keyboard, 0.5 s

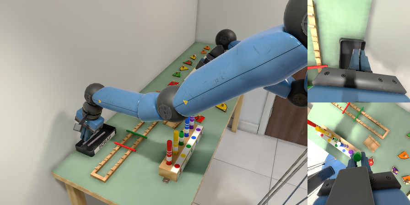R 162 507 866, -44 89 -13, -29 0 96, 17. L -276 640 749, -34 93 12, -82 -36 45, 7. Base. Camera 707, -1 54 84, 100 1 0

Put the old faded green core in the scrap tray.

R> x17 L> d3 f34 s1 e2 z11
